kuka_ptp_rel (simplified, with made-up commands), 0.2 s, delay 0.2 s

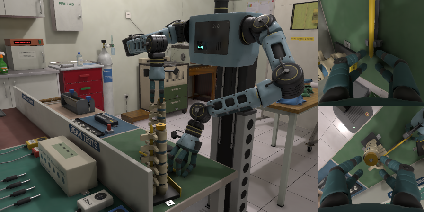R joints 74 24 -82 105 76 -95 27, 410 -27 234, 0 0 -100, 62 79 0, 38, tips 19 -27 131, 19 27 131, -19 27 131, -19 -27 131. L joints 39 45 -79 97 19 -56 73, 493 195 24, 50 2 -87, -87 -4 -50, 19, tips 19 18 131, 19 -17 131, -19 -17 131, -19 17 131. Torso joints 818. Base. Camera 1064 781 484, -61 -74 -26, -77 64 0

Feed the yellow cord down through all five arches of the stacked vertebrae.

R: PTP_REL {A1 1.40, A2 -1.25, A3 -1.61, A4 -0.66, A5 0.96, A6 1.35, A7 -24.27}
R: GRIP(37.4)
L: PTP_REL {A1 -0.03, A2 -0.04, A3 -0.02, A4 -0.09, A5 -0.04, A6 0.06, A7 0.02}
L: GRIP(19.1)
